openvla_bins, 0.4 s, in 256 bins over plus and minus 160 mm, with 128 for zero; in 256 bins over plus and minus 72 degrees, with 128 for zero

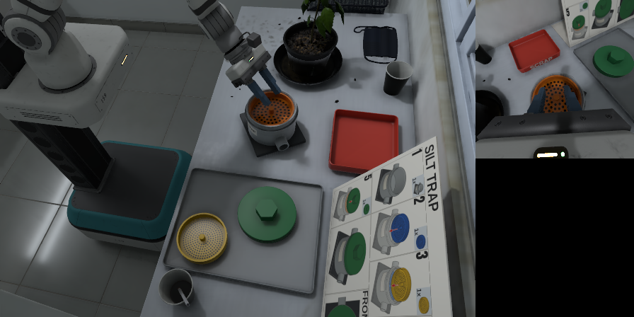R 85 -162 907, 61 71 34, -60 70 -38, 36. Base. Camera 819, -9 -54 -84

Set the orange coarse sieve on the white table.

128 129 129 127 128 128 84 128 128 128
